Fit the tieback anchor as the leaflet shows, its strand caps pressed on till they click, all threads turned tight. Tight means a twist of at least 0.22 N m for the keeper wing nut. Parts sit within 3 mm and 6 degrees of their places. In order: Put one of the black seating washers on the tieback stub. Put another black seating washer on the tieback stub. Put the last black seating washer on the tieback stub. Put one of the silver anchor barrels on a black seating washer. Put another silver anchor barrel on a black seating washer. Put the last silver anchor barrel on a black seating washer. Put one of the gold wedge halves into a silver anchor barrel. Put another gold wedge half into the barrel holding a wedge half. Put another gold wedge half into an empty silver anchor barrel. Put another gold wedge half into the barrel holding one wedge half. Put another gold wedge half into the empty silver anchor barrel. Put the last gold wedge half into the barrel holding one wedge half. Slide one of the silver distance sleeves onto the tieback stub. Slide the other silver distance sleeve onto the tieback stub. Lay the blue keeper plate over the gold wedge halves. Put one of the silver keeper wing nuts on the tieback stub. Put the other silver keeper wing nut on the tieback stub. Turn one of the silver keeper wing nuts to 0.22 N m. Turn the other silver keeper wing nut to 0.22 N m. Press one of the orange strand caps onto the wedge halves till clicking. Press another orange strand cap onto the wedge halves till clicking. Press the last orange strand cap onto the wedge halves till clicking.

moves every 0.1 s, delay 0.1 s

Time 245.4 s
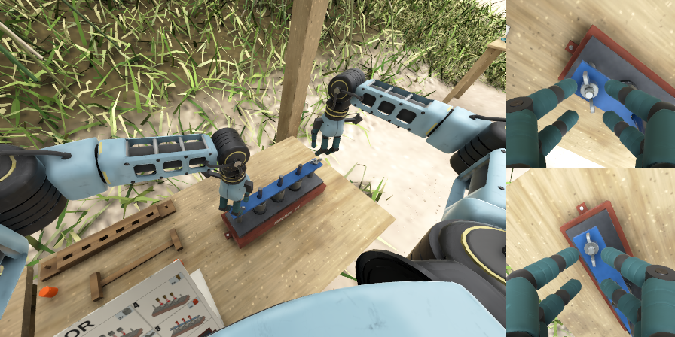C550 R558612366500600500512500401020t519481631i519518631m481518631r481482631e603556304 L487622318500600500523500597026t518521631i519479631m481479631r481521631e424548280

L500516499
L500514499
hold
hold
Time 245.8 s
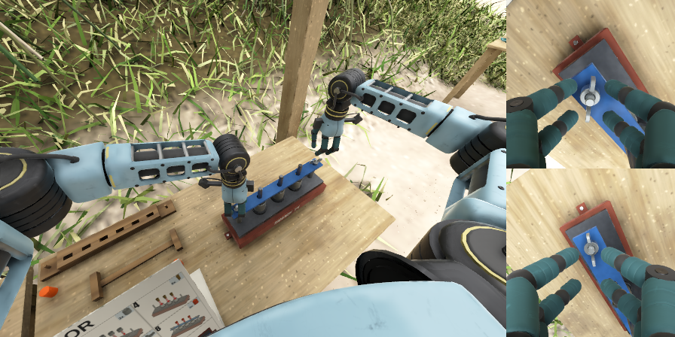C550 R558612366500600500512500401020t519481631i519518631m481518631r481482631e603556304 L488626318500600499505501600026t518521631i519479631m481479631r481521631e424550280

L499500498
hold
hold
Lt500496501i500506500m500505500r500496501
hold
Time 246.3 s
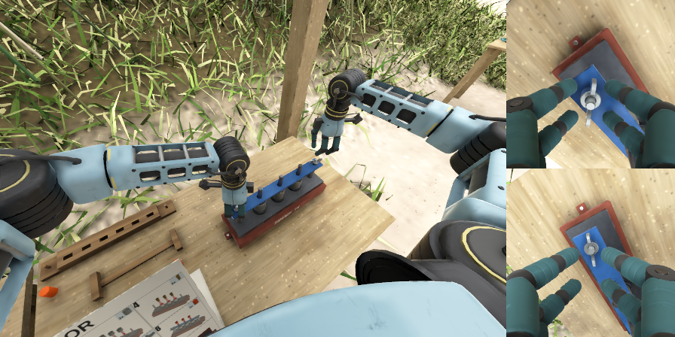C550 R558612366500600500512500401020t519481631i519518631m481518631r481482631e603556304 L487627318500600500505500600024t518520631i519480631m481480631r481520631e424550280

Lt500495500i500506500m500506500r500496500
Lt500494500i500506500m500506500r500495500
Lt500494500i500506500m500506500r500495500
Lt500494500i500506500m500506500r500495500
